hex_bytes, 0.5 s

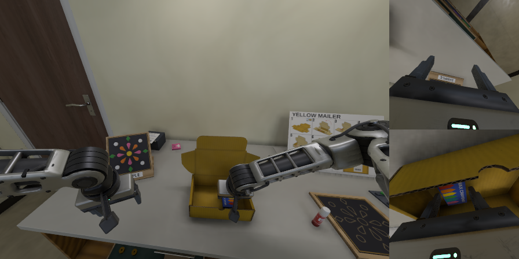R 138 479 335, 2 93 37, -100 0 6, 66. L -220 378 235, -9 96 25, -93 0 -36, 90. Base. Camera 1281, 0 47 88, 100 0 0

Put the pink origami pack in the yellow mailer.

7697894487A19FD60B5808008008008008008002DA800800800
